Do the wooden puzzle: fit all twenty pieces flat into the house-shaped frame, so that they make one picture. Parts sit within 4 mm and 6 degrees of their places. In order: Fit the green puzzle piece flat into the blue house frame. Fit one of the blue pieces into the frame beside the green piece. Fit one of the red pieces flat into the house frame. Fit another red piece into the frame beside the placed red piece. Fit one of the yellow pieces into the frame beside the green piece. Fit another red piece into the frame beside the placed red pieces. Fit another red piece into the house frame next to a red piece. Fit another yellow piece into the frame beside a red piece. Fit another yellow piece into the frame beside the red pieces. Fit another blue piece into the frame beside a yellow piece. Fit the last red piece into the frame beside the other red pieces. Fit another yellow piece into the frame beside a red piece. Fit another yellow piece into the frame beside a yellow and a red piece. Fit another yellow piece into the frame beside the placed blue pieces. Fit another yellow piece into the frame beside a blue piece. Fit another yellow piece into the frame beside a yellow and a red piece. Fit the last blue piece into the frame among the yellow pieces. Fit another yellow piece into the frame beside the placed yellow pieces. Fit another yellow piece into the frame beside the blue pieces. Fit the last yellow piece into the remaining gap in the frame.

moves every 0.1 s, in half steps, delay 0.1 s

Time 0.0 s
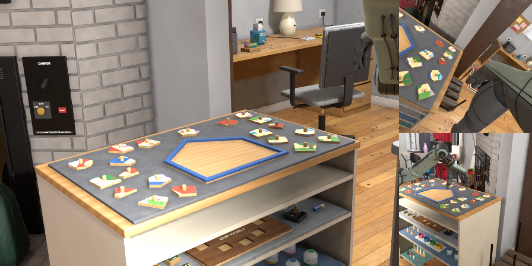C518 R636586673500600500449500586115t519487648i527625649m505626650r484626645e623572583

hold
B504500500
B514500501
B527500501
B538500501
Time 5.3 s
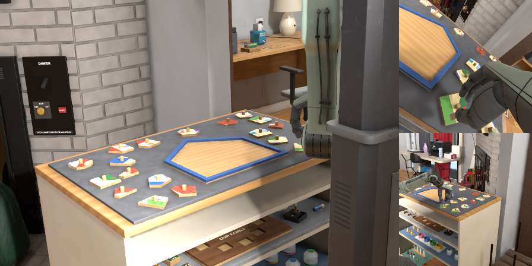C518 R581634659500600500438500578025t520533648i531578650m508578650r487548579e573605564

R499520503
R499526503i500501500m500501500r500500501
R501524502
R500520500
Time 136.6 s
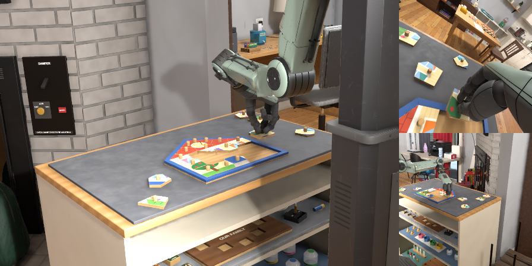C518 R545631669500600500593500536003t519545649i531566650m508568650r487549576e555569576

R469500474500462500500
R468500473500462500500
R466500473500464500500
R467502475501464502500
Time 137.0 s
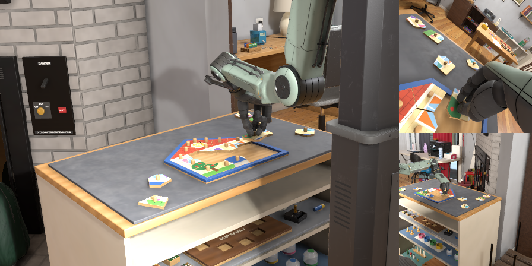C518 R538631663500600500579500562003t519545649i531566650m508568650r487549576e559571566

R469502474501464502500
R469500474498464501500
R467500475498464501500
R467500475501464502500
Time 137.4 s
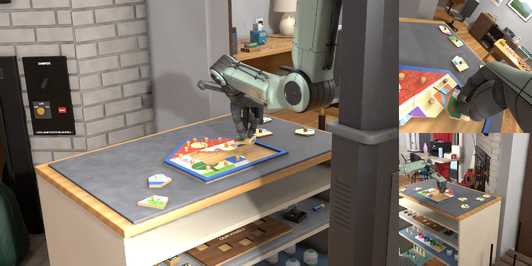C518 R531631657501600500559500581003t519545649i531566650m508568650r487549576e562573558

R467500475501464502500
R469500474500464500500
R467500475501464502500
R467500475499464503500
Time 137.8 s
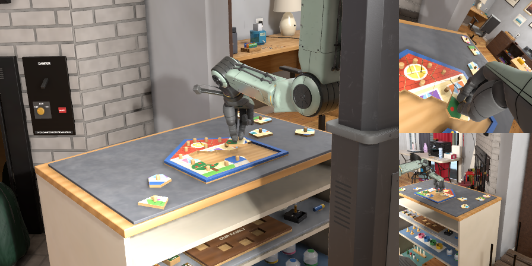C518 R523631652501600500534500594003t519545649i531566650m508568650r487549576e567573551

R469500474498464501500
R469500474500464500500
R467500475501464502500
R467500475499462503500
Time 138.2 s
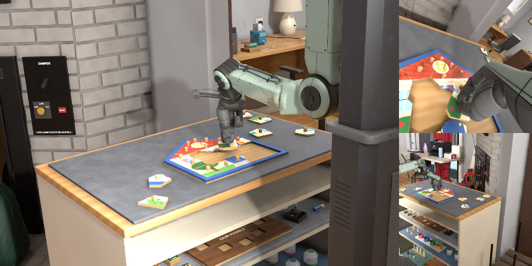C518 R516631646501600500506500600003t519545649i531566650m508568650r487549576e570573547

R467500475501462502500
R469500474500464500500
R472504477498468501500
R475506483499474503500
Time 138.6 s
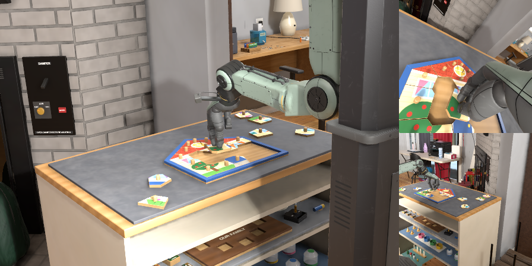C518 R509631640501600500477500597003t519545649i531566650m508568650r487549576e572573544

R483512486501480502500
R489518490500486500500
R493522494498492501500
R497520497
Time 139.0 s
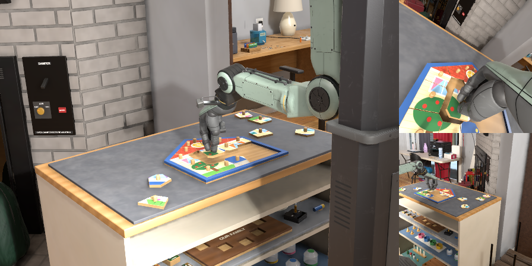C518 R505633637500600500462500592003t519545649i531566650m508568650r487549576e573573543

R499512498500498500500
R500504500
hold
hold
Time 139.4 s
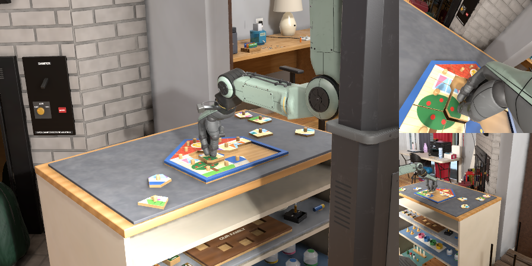C518 R504636637500600500460500592003t519545649i531566650m508568650r487549576e573573543

R500502500
R500504500501498502500
R500506500
R500510500
R500510496
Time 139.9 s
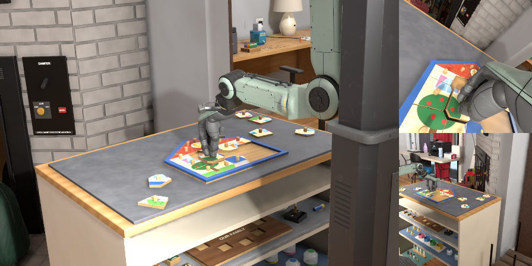C518 R504637637500600500459500591003t519545649i531566650m508568650r487549576e573573543

R500506491
R501504493
R501504497
hold
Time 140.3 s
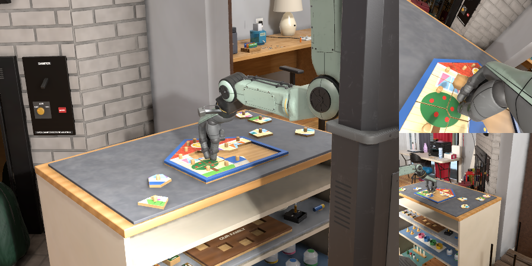C518 R504639636499600500459500591003t519545649i531566650m508568650r487549576e574573542

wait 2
Rt500501500i500499500
Rt500501500i500499500m500499500
Rt500499500i500501500m500501500
hold
Rt500499500i500502500m500502500
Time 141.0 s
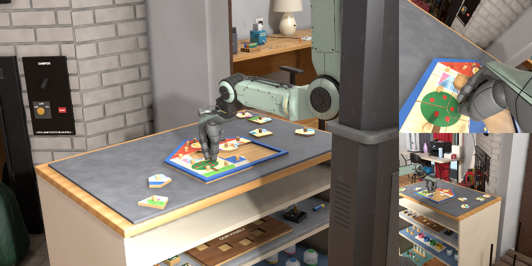C518 R504639636499600500459500591003t519545649i531566651m508569650r487549576e574573542

Rt500498500i500502500m500502500
Rt500495500i500506500m500506500
Ri500506500r500499502
Rm500502500r500499503
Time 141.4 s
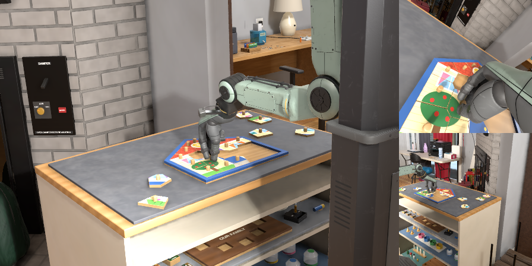C518 R504639636499600500459500591012t519541649i531570650m508573650r487549576e574573542

Rm500499500
R500496500r500500502
R500490500m500499500
R500482500i500499500r500500501
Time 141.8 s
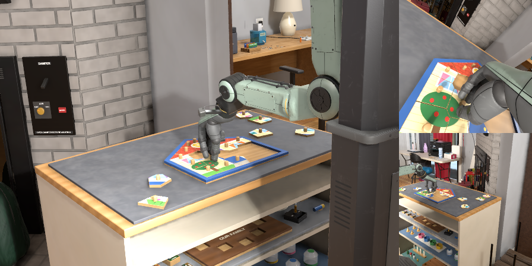C518 R504638636499600500459499591015t519539649i531574651m508574650r487548579e574573542

R500476500
R495474494t500498500i500502500m500502500
R486476478499504498500
R474482457499508498500
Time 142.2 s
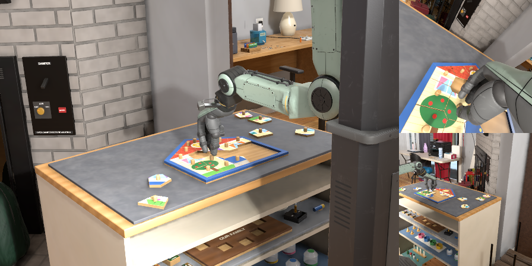C518 R504633634500600500459500591017t519538649i531574651m508574650r487548580e574573542

R463488437500510500500
R456492425500512500500
R454496422498512501500
R452498423498512501500
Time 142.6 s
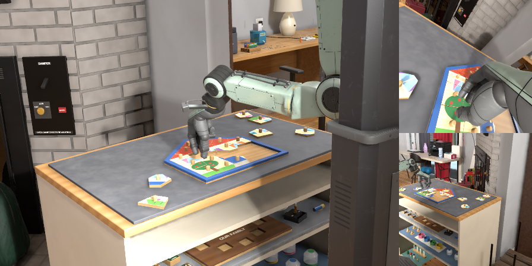C518 R495631620500600501467499595019t519537649i531575651m508575650r487548580e578572541

R452500423498512501500
R450500422498514501500
R447502416497514499500
R446502412497514499500
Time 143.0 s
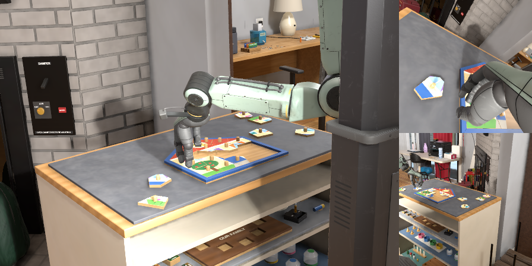C518 R485630602500600501478499597019t519537649i531575651m508575650r487548580e579573546

R445506411498514501500
R444512409498514501500
R448514412496514500500
R451512419496512500500
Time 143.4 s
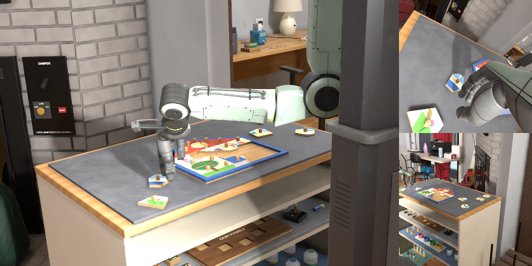C518 R473632583499600502489498599019t519537649i531575651m508575650r487548580e569573550

R461514436497510499500
R472516456497508499500
R485512476
hold
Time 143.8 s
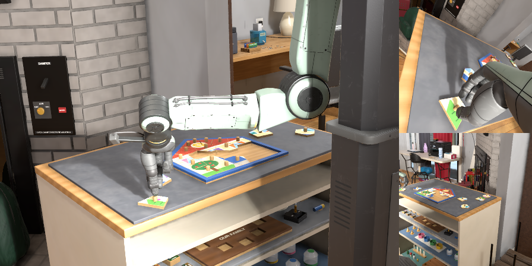C518 R465635570500600501496499600019t519537649i531575651m508575650r487548580e557573549

hold
R500510500
R500522500t500503500i500496500m500498500
R498524501t500507500i500493500m500495500
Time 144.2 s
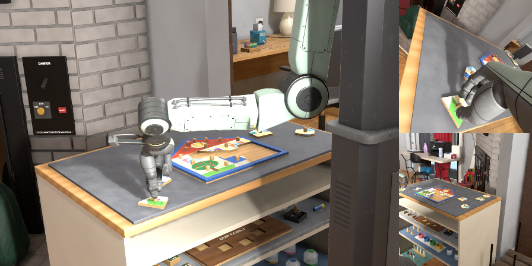C518 R466637569500600500496500600019t519537649i531575651m508575650r487548580e556573549

R498518501i500493500m500495500
R500510500t500506500i500492500m500494500
Rt500506500i500492500m500494500
Rt500506500i500494499m500494500
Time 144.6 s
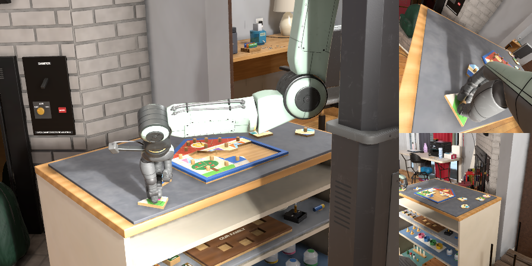C518 R465640570500600500496500600005t519544649i531567651m508569650r487548580e556572548

Rt500504498i499497498m500498498
Rm500499498r500500498
Rr500500497
R500496500t501502499
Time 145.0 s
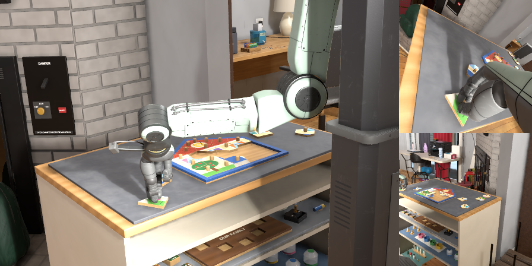C518 R465640569500600500496500600002t519546649i531564650m509568650r487548579e556573548

R500490500
R500482500
R499476503i500499500r500501499
R496474515499498498500
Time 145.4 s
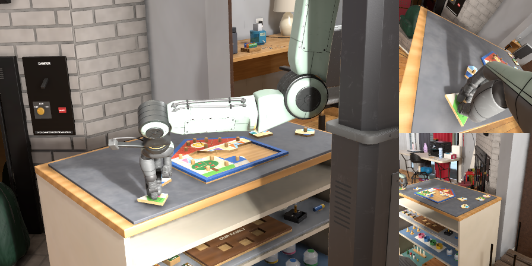C518 R465637569500600500496500600002t519545648i531564650m509568650r487548577e556573549

R490474531
R483476551500496500500
R478480569500494500500
R477488580500494500500
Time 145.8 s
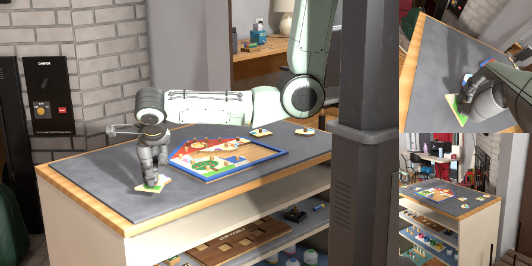C518 R462632578500600499493501600002t520545649i531564650m509568650r487549576e555572549

R475492586501494502500
R474496584501494502500
R476500574503494501500
R483500556
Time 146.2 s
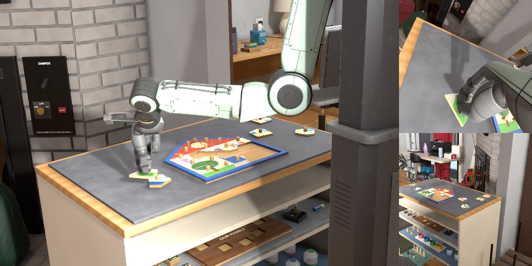C518 R457630596500600499488501599002t520545649i531564650m509568650r487549576e550572552

R491500535502496499500
R499500518500492500500
R508498508501488502500
R516500506501480502500
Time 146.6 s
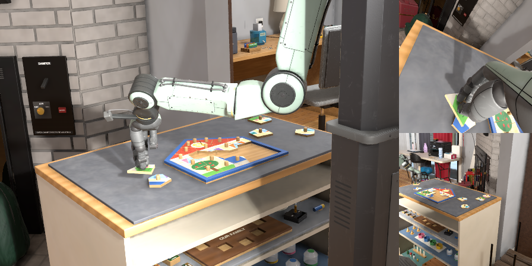C518 R455631603500600499483501599002t520545649i531564650m509568650r487549576e547571555

R521500508501474502500
R527500512500468500500
R532502514500466500500
R538502516501464502500
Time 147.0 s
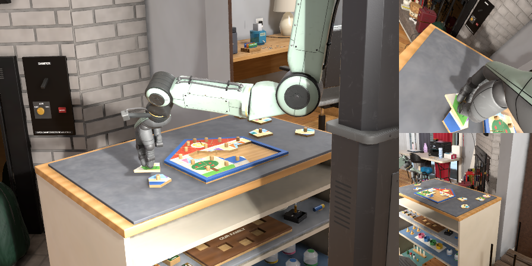C518 R460630606500600499462501593002t520545649i531564650m509568650r487549576e556572553

R542500516501464502500
R551498521500464500500
R559498524500466500500
R567500527501468502500
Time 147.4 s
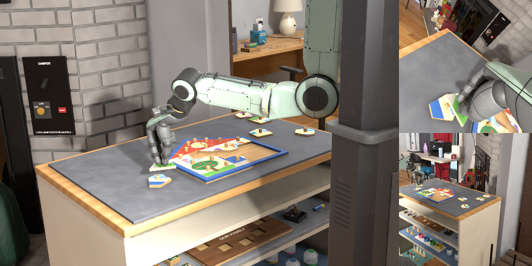C518 R470630610500600499438501579002t520545649i531564650m509568650r487549576e567573550

R573500531503470501500
R576500534502474499500t499503500
R581502534500478500500
R583502533499480498500
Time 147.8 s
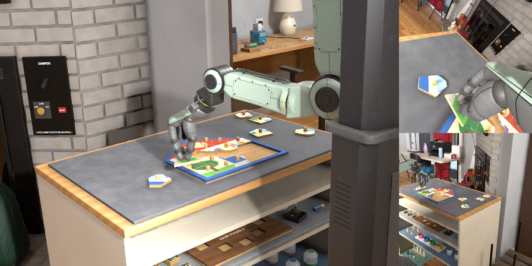C518 R487630617499600500423500564002t519545649i531564650m509568650r487549576e575573543

R581500534501482497500
R582500536502484499500
R584502537501488497500
R586502536499490498500
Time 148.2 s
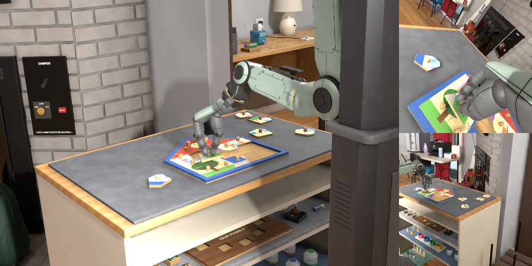C518 R505630625499600500415499553002t519546649i531564650m509569650r487549576e575572537

R589502537499490498500
R590502539501490497500
R584502537501492497500
R576506532498492496500
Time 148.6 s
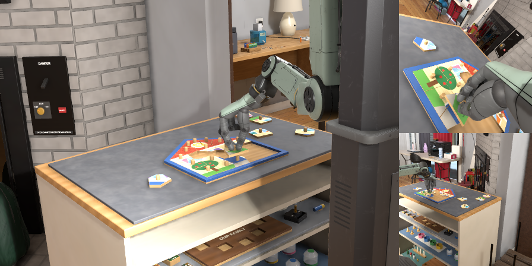C518 R525631633498600500412499547002t519546649i531564650m509569650r487549576e570572538

R559512524498494496500
R541518519
R525520513501498497500
R513522505
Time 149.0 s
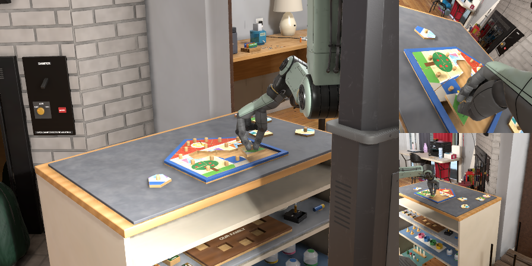C518 R536634638499600500410499544002t519546649i531564650m509569650r487549576e568573544

R505516502
R500506500499500498500
hold
hold
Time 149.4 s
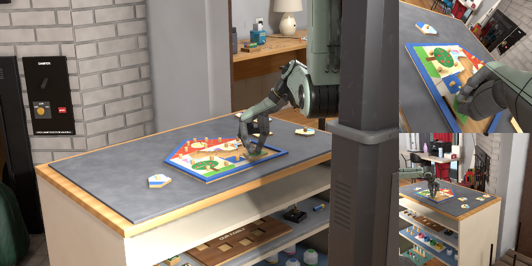C518 R538636639500600500410500543002t519546649i531564650m509569650r487549576e568573545

R502502499
R503504497
R503506497
R501508497t501503499
R498510496
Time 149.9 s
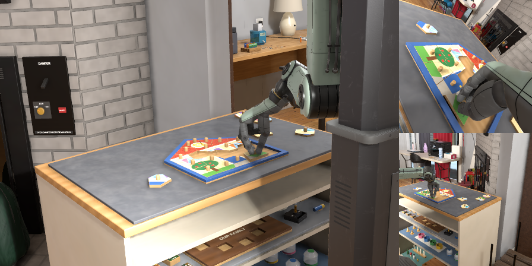C518 R538637638500600500410500543002t519546649i531564650m509569650r487549576e568573544

R498508495
R498506496
hold
R500502500
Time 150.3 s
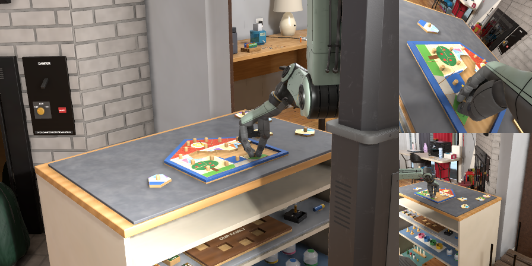C518 R538639638500600500410500543002t519546649i531564650m509569650r487549576e568573544

hold
hold
hold
Rt500501500m500499500
R500498500t501500500i500499500m500499500
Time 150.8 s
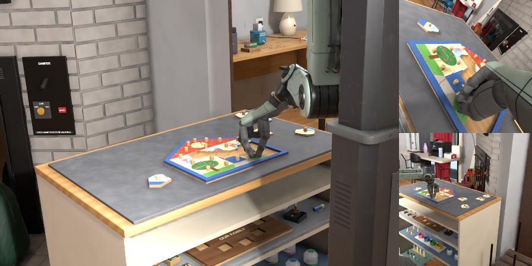C518 R538639638500600500410500543002t519546649i531564650m509569650r487549576e568573544

Rt500499500i500501500m500501500
hold
Rt500499500i500502500m500502500
Rt500498500i500502500
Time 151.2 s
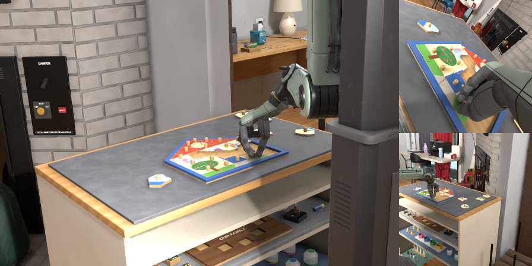C518 R538639638500600500410500543004t519544649i531565650m509570650r487549576e568573544

Rt500495500i500507500m500505500
Ri500508500m500505500r500499502
Ri499506500r500499503
Rm499500500
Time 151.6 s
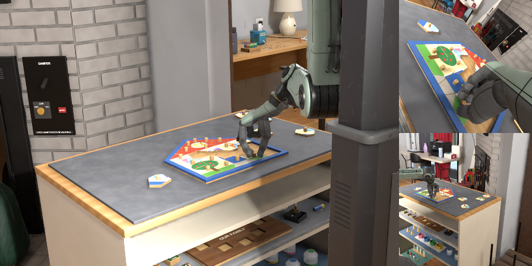C518 R538639638500600500410500543015t519540649i531572650m509575650r487549577e568573544

Rm500498500r500500502
Ri500499500
R500496500
R500490500
R500484500
